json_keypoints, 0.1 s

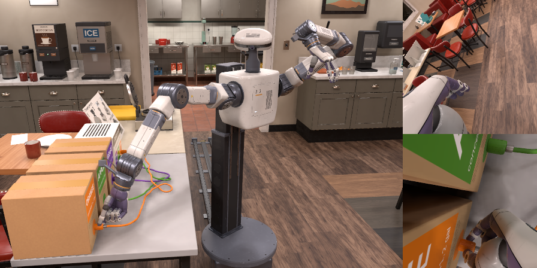R 223 -919 61, 32 -80 -51, -47 33 -82, 1, tips 13 42 121, 15 70 127, 7 45 62, -10 43 56, -22 42 51. L 397 52 473, 0 0 -100, -100 0 0, 96, tips 15 12 123, 21 -106 124, 4 -106 125, -13 -107 122, -28 -104 102. Base. Camera 1227 -1285 739, -73 59 -33, 63 78 0
{"right": {"points": [184.7, -822.8, 122.5, 227.6, -922.3, 69.8, 217.8, -915.4, 52.9], "thumb": [12.9, 41.6, 121.3], "index": [15.2, 69.5, 126.5], "middle": [6.8, 45.0, 62.5], "ring": [-10.0, 43.1, 56.0], "little": [-21.9, 42.0, 51.0]}, "left": {"points": [396.7, 51.6, 593.3, 338.7, 51.6, 473.3, 454.7, 51.6, 473.3], "thumb": [15.0, 12.0, 123.1], "index": [21.1, -105.7, 124.2], "middle": [4.0, -106.2, 125.3], "ring": [-12.6, -106.9, 121.5], "little": [-28.2, -104.4, 102.2]}, "base": [0.0, 0.0, 0.000]}

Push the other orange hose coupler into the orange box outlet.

{"right": {"points": [181.0, -820.8, 117.8, 223.7, -920.0, 64.6, 214.3, -913.3, 48.3], "thumb": [13.4, 40.6, 120.8], "index": [15.1, 73.7, 126.5], "middle": [6.8, 44.5, 63.2], "ring": [-10.4, 42.7, 56.0], "little": [-21.4, 41.6, 50.9]}, "left": {"points": [396.6, 51.4, 593.3, 338.6, 51.5, 473.3, 454.6, 51.5, 473.3]}}
